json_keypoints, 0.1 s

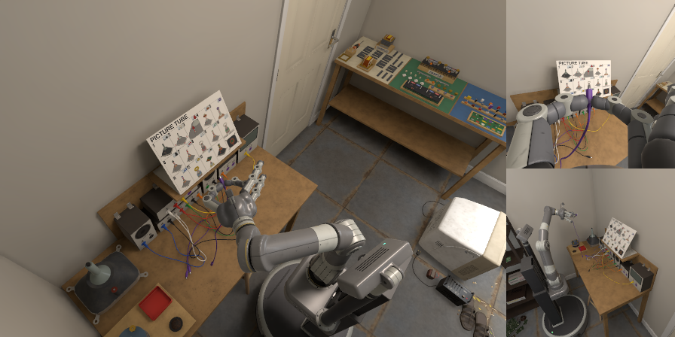R 469 224 679, 84 -48 -26, -45 -88 15, 4, tips 0 -17 158, 30 126 155, 0 11 160, -30 126 156. Camera 117 593 1460, 33 -49 -81, -77 -63 7
{"arm": {"points": [368.6, 281.2, 710.1, 474.9, 234.6, 677.5, 464.0, 213.4, 681.0], "thumb": [0.0, -16.7, 158.0], "index": [30.3, 126.3, 155.2], "middle": [0.0, 10.7, 159.9], "ring": [-30.3, 125.9, 155.6]}}

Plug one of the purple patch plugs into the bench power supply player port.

{"arm": {"points": [368.5, 281.2, 710.2, 474.0, 232.8, 677.9, 464.9, 215.2, 680.8], "thumb": [0.0, 5.4, 142.2], "index": [30.3, 125.8, 155.7], "middle": [0.0, -22.8, 132.6], "ring": [-30.3, 126.1, 155.4]}}
